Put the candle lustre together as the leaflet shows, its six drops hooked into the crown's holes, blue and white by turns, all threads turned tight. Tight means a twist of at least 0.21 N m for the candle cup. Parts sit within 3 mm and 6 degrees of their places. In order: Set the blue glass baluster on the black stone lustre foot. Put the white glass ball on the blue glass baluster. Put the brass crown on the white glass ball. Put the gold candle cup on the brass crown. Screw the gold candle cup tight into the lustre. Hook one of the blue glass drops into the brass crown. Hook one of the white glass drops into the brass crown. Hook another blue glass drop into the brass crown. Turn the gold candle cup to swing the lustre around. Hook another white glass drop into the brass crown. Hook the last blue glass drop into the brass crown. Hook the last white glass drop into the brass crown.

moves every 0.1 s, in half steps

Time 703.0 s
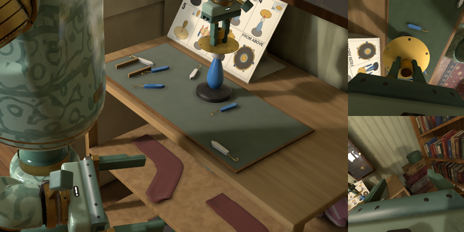C535 R498645409595507531529525408110e376632409 L537689622500600499420500440029e491582643

L500500500500500500490
L500500500500500500490
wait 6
L500502500
hold
hold
L500502500500500500515
hold
L498500500
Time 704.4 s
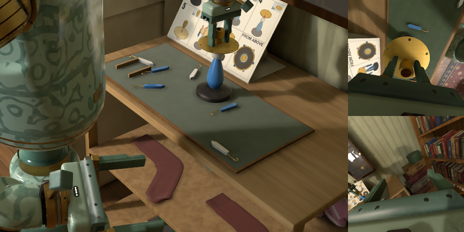C535 R498645409595507531529525408110e376632409 L537689622500600499420500440044e491582642

hold
hold
L500500500
L500500500500500500460
L500500500500500500460
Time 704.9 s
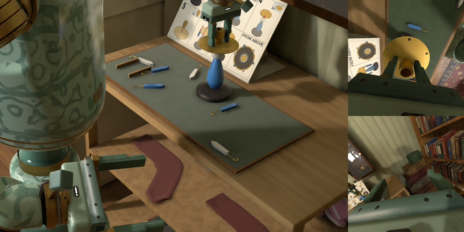C535 R498645409595507531529525408110e376632409 L537689622500600499420500440036e491582642

L500500500500500500465
hold
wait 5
L500502500500500500515
L500500500
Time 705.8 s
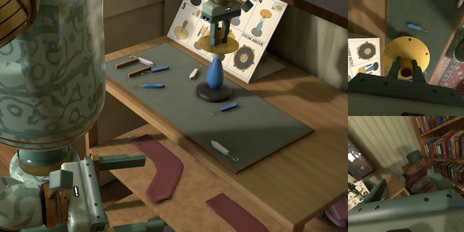C535 R498645409595507531529525408110e376632409 L537689622500600499420500440042e491582642

hold
hold
hold
L500500500500500500460
